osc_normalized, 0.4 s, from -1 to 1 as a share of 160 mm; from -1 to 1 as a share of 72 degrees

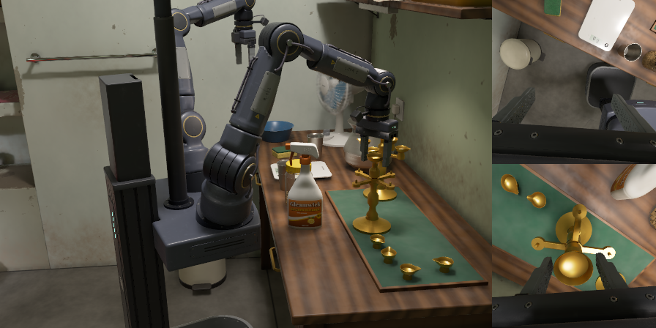R 499 -220 225, 0 0 -100, -32 95 0, 62. L 371 417 430, 0 0 -100, 0 -100 0, 110. Base. Camera -373 -1369 727, 36 87 -34, 92 -39 -3

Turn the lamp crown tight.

[-0.001, 0.005, 0.013, -0.002, 0.002, 0.690, -0.12, 0.000, 0.000, 0.000, 0.000, 0.000, 0.000, -1.00, 0.000, 0.000, 0.000]
